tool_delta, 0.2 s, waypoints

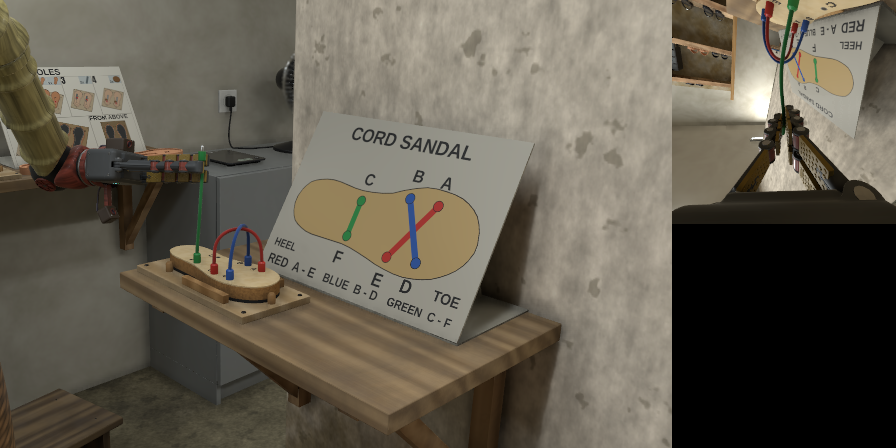R -214 219 1104, 94 -10 -34, 35 27 90, 4. Camera 407, 1 26 96, 100 -4 0

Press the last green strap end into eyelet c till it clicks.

R502525501500503461496
